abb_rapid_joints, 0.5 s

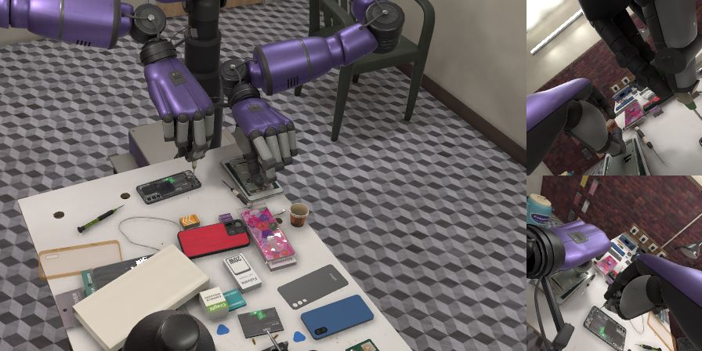R joints 101 64 -109 141 37 -68 82, 622 -309 118, 11 1 -99, 98 14 11, 0, tips 28 71 217, 42 92 220, 10 90 219, -18 75 98, -39 73 89. L joints 78 1 -106 99 -4 -94 104, 764 -168 59, 62 -6 -78, -78 7 -62, 12, tips 29 -54 196, 30 -110 198, 11 -76 130, -17 -70 116, -37 -69 104. Torso joints 398. Camera 1810 -852 1126, -65 42 -64, 48 87 8
T_ROB_R: MoveAbsJ [101.4,64.2,-109.1,140.5,37.4,-68.1,81.5], vmax, fine, tool0;
T_ROB_R: g_MoveTo 0.0;
T_ROB_R: Set_thumb [27.9,71.1,216.9];
T_ROB_R: Set_index [42.0,92.1,219.8];
T_ROB_R: Set_middle [10.2,89.5,218.7];
T_ROB_R: Set_ring [-17.5,75.3,97.6];
T_ROB_R: Set_little [-38.7,72.9,89.2];
T_ROB_L: MoveAbsJ [77.6,1.2,-106.1,99.3,-4.4,-93.8,104.1], vmax, fine, tool0;
T_ROB_L: g_MoveTo 12.3;
T_ROB_L: Set_thumb [29.1,-54.4,195.8];
T_ROB_L: Set_index [30.2,-109.6,197.9];
T_ROB_L: Set_middle [11.0,-76.0,129.9];
T_ROB_L: Set_ring [-17.2,-70.5,115.6];
T_ROB_L: Set_little [-37.1,-68.5,104.0];
Set_torso [397.6];

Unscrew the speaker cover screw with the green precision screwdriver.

T_ROB_R: MoveAbsJ [99.1,47.9,-105.7,137.8,43.6,-99.2,113.3], vmax, fine, tool0;
T_ROB_R: Set_thumb [27.6,79.6,214.2];
T_ROB_R: Set_index [40.0,85.6,217.4];
T_ROB_R: Set_middle [10.2,86.0,217.1];
T_ROB_R: Set_ring [-18.2,75.3,97.5];
T_ROB_R: Set_little [-37.8,72.8,89.4];
T_ROB_L: g_MoveTo 12.1;
T_ROB_L: Set_thumb [29.3,-54.0,195.8];
T_ROB_L: Set_index [30.1,-109.2,197.8];
T_ROB_L: Set_middle [11.0,-76.3,130.3];
T_ROB_L: Set_ring [-17.3,-70.6,115.8];
T_ROB_L: Set_little [-37.3,-68.3,103.2];
